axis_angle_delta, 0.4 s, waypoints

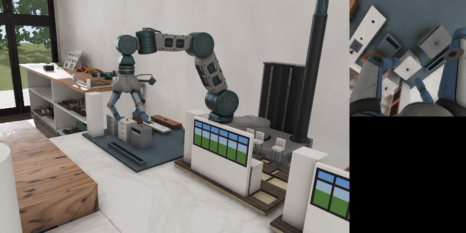R 595 -215 106, 0 0 -100, 100 -1 0, 57, tips 0 -38 157, 124 0 138, 0 38 157, -124 0 138. Base. Camera 1131 688 404, -63 -73 -28, -76 65 3

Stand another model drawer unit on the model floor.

position: 0.0 0.0 -2.0; rotation: 0.18 -0.94 0.29 0.1; gripper: 5.8; thumb: 0.0 0.0 0.0; index: 0.0 0.0 0.0; middle: 0.0 0.0 0.0; ring: 0.0 0.0 0.0
base: 0.0 0.0 0.0
